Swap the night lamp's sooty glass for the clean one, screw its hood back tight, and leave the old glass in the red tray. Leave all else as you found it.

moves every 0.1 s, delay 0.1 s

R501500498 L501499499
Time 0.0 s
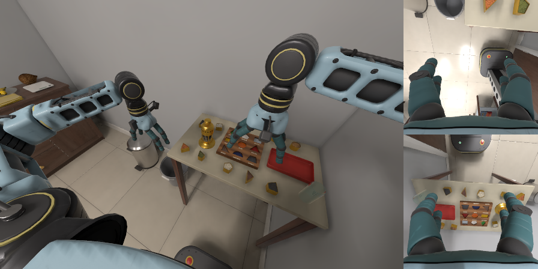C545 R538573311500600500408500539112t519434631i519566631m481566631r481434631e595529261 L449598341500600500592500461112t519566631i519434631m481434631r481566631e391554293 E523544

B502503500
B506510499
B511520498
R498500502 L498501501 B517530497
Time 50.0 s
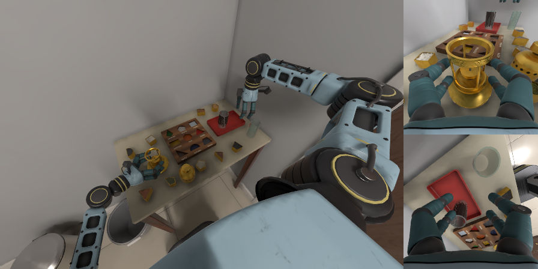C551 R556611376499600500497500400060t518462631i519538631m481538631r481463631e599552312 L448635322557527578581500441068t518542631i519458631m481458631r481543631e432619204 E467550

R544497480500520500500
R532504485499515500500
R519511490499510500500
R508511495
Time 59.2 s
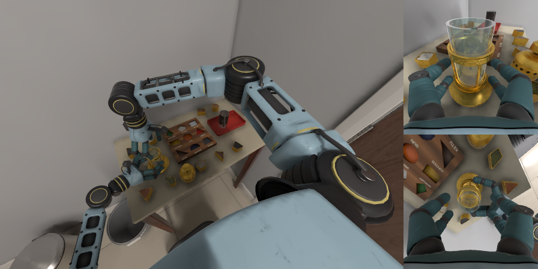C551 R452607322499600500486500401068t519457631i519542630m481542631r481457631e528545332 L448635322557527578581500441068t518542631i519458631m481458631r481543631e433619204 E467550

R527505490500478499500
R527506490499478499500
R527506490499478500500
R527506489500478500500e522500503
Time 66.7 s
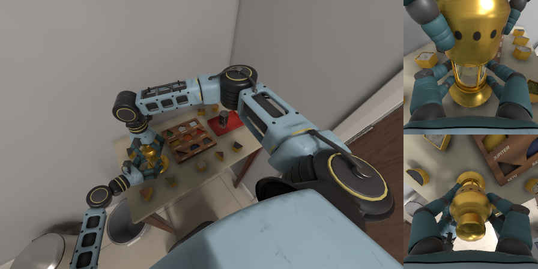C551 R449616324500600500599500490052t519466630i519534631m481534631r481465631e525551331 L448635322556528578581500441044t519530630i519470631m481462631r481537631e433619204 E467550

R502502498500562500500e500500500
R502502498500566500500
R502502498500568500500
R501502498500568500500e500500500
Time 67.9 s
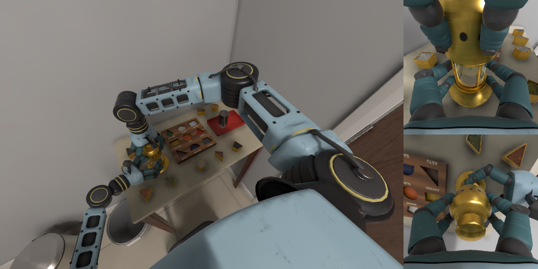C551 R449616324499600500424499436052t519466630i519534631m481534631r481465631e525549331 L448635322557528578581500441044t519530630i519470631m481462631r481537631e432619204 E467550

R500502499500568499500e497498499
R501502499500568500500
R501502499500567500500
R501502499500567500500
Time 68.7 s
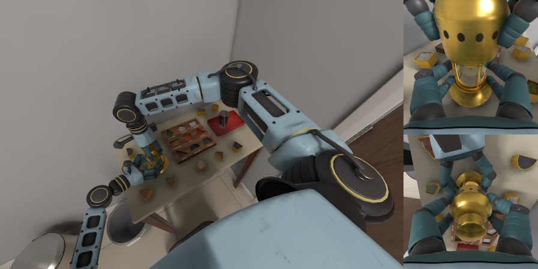C551 R449616324500600500448500586052t519466630i519534631m481534631r481465631e524548331 L448635322557528578581500441044t519530630i519470631m481462631r481538631e432619204 E467550

R501502499500568500500
R501502499500568500500e498496499
R501502499499567500500
R501502499499567500500
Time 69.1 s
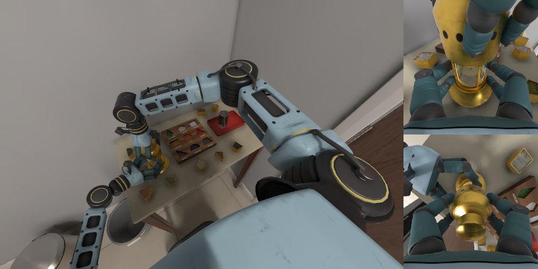C551 R449616324500600501517499598052t519466630i519534631m481534631r481465631e524548331 L448635322557528578581500441044t519530630i519470631m481462631r481538631e432619204 E467550

R501502499499568500500
R501502499500564500500t500520496i500468491m500469491r500531491e500499500
R501502499500546500500t500507499i500489498m500489498r500511498
R501502499500526500500t500499500i500501500m500501500r500499500
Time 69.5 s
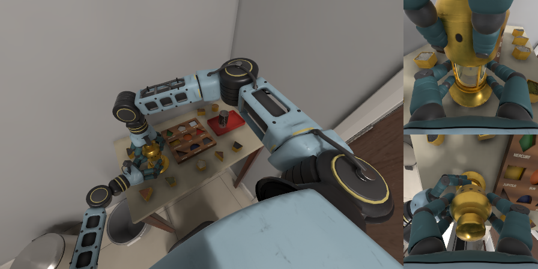C551 R449616324500600500582500558052t519466630i519534631m481534631r481465631e524547331 L448635322557528578581500441044t519530630i519470631m481462631r481538631e432619204 E467550

R501502499500511500500t500497500i500503500m500503500r500497500
R501502499500502500500t500495500i500505500m500505500r500495500
R501501499500481500500t499494500i500506500m500506500r500494500
R500499499500458500500r500496500e500502500
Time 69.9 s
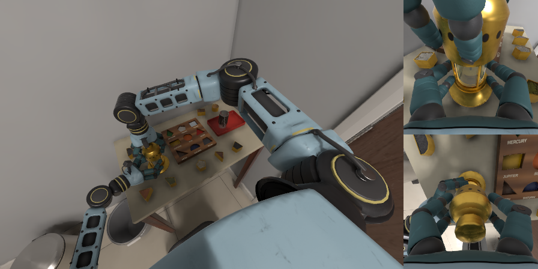C551 R449617324500600500589500546061t519461630i519538631m481539631r481461631e524547331 L448635322557528578581500441044t519530630i519470631m481462631r481538631e432619204 E467550

R500499499500442500500i500502500m500502500r500498500
R500499499500436500500t500500501e500502500
R501499499500435500500
R501499499500435500500e499501500
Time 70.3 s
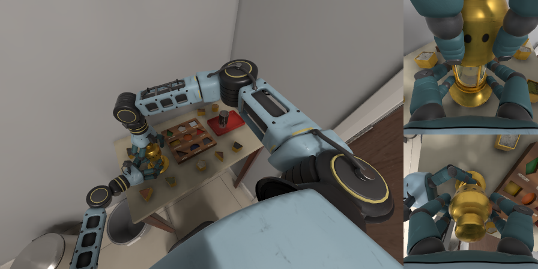C551 R449617324500600500531500595067t519458631i519542631m481542631r481458631e524548331 L448635322557528578581500441044t519530630i519470631m481462631r481538631e433619204 E467550

R501499499500435500500
R500499499500435500500
R500499499500435500500e500502500
R500499499500435500500
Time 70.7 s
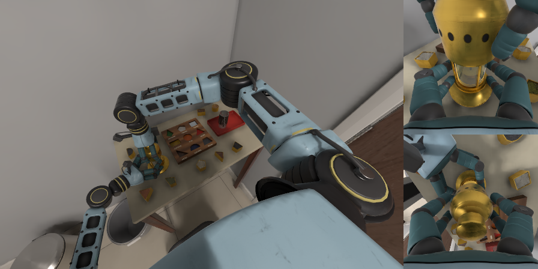C551 R449617323500600500463500593067t519458631i519542631m481542631r481458631e524548331 L448635322556528578581500441044t519530630i519470631m481462631r481538631e433619204 E467550

R500499499500435500500
R500499499500435500500e500502500
R501500499500435500500
R501500499500435500500
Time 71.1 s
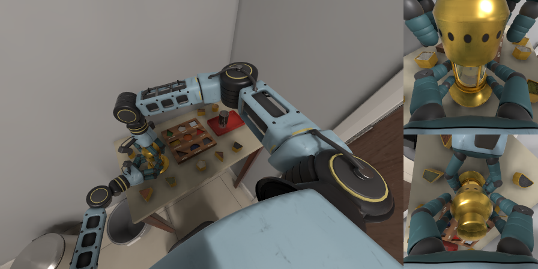C551 R449617323500600500408500539067t519458631i519542631m481542631r481458631e525549331 L448635322557528578581500441044t519530630i519470631m481462631r481538631e432619204 E467550

R501500499500435499500e500502500
R500499499500435499500
R500499499500435500500
R500499499500435500500e499500500 Le501501501
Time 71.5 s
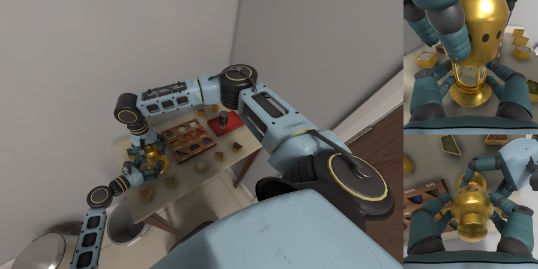C551 R450618323500600500408500462067t519458631i519542631m481542631r481458631e525551331 L448636322557528578581500441044t519530630i519470631m481462631r481538631e433619204 E467550

R500499499500435500500
R500499499500435500500
R500499499500435500500
R501499500500435500500e500500500 Le500501501
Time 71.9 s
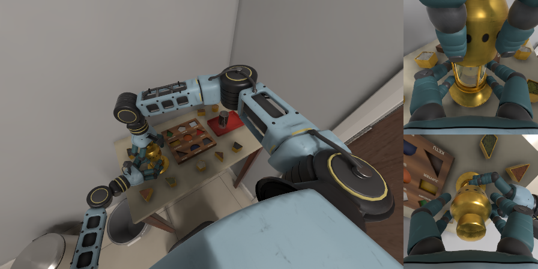C551 R449617323500600500463500407067t519458631i519542631m481542631r481458631e525551331 L448636322557528578581500441044t519530630i519470631m481462631r481538631e433619204 E467550

R501499500500435500500
R501499499500438500500t500506499i500493500m500493500r500506500
R500499499500456500500t500512499i500488500m500488500r500512500 Lt500479494
R500500499500476500500t500502500i500495500m500495500r500505500
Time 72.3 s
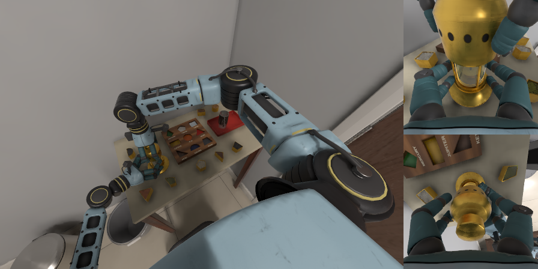C551 R450617324500600500537500407061t519462631i519539631m481539631r481461631e525551331 L448636322557528578581500441044t519530630i519470631m481462631r481538631e433619204 E467550

Rt500510499i500483498m500482498r500519498
Rt500521495i500468491m500466490r500534490
Rt500528492i500459485m500457484r500544484
hold
R501499499
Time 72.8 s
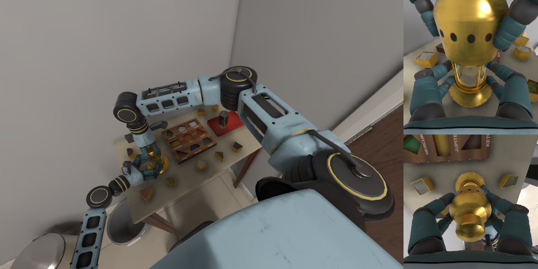C551 R449617324500600499549499413050t520467630i519533631m481535631r481464631e525551331 L448636322556528578581500441044t519530630i519470631m481462631r481538631e433619204 E467550

hold
Rt499525493
hold
R502499499
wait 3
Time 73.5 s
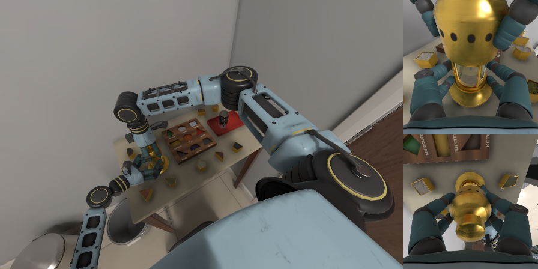C551 R450617324500600499549499413050t520466630i519533631m481535631r481464631e525551331 L448636322557528578581500441044t519530630i519470631m481462631r481538631e433619204 E467550

hold
R501499499501521500500e500498500
R501499499501543500500
R501500499500560500500e498496499
R501500499500564500500
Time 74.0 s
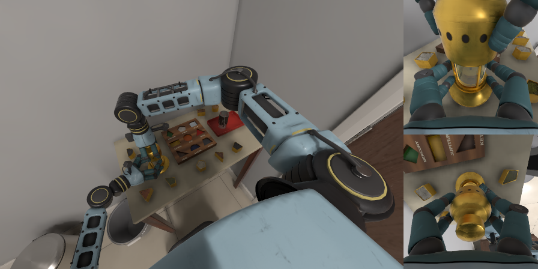C551 R450617323500600500529500404050t520467630i519533631m481535631r481464631e525552331 L448636322557527578581500441044t519530630i519470631m481462631r481537631e433619204 E467550

R500499499500565500500
R500499499501565500500
R500499499501565500500e497497499
R501499500500565500500
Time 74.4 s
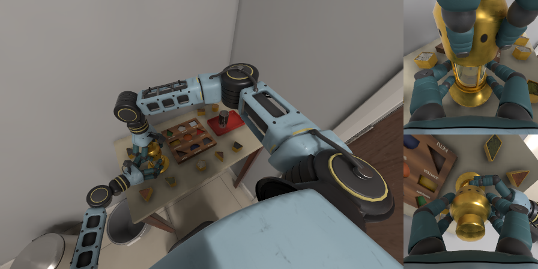C551 R450616323500600500453500412050t520467630i519533631m481535631r481464631e525550331 L448635322557528578581500441044t519530630i519470631m481462631r481538631e433619204 E467550

R501499500500565500500
R501499500500565499500
R501499500500565499500e497497499
R501499501500565499500
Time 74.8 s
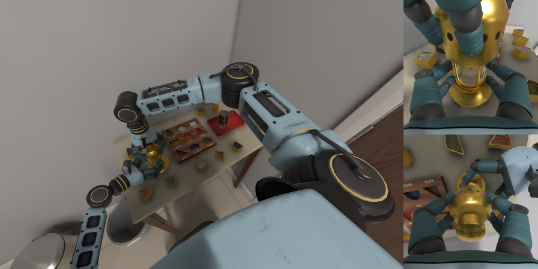C551 R450616323499600500404499471050t520467630i519533631m481535631r481465631e525549331 L448635322557528578581500441044t519530630i519470631m481462631r481538631e433619204 E467550

R502499501500565500500
R502499501500565499500
R503499501500565499500e499496499
R503499501500565499500i501461484m501458483r501542483 Le500500500
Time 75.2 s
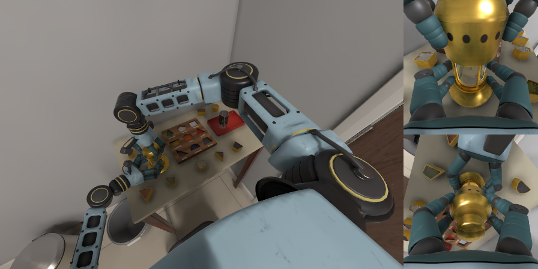C551 R449617323499600500412499547050t520467630i519533631m481535631r481464631e525549331 L448635322557527577581500441044t519530630i519470631m481462631r481538631e433619204 E467550

R503499500500565500500i501461484m501458483r501542483
R503499500500565500500i501461484m501458483r501542483
R503500500499565500500i501461484m501458483r501542483
R503499500499565499500i501461484m501458483r501542483
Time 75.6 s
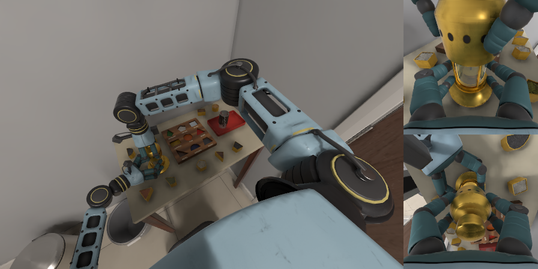C551 R449617324499600501472499596050t520467630i519533631m481535631r481465631e525547331 L448635322557528577581500441044t519531630i519470631m481462631r481538631e433619204 E467550

R504499500499565499500i501461484m501458483r501542483
R504499499500565500500i501461484m501458483r501542483e500498500
R503500499500565500500i501461485m501458484r501542484e501497500
R503500499500562500500t499519496i501469490m501467490r501533490
